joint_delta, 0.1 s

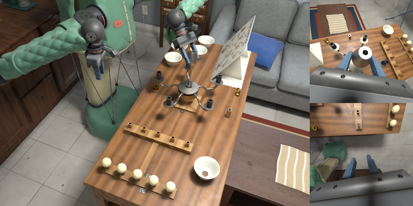R joints 70 94 -39 122 -71 115 12, 468 -579 352, 0 0 -100, 34 -94 0, 32. L joints 109 15 -93 108 -113 75 -101, 729 -205 301, 63 -23 -74, -34 -94 0, 52. Torso joints 557. Camera 1131 -1228 1101, -36 60 -72, 85 52 1

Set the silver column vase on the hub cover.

L491499492503487495507490
